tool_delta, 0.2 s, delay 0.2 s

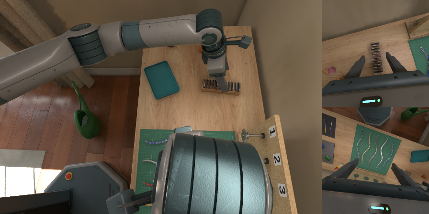R 24 414 -5, 0 100 0, -12 0 99, 128. L 194 628 347, 38 92 -7, -16 -1 -99, 80. Camera 710, -7 93 35, 100 7 0

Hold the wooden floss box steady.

R500500500500500500500 L499500506501501501500
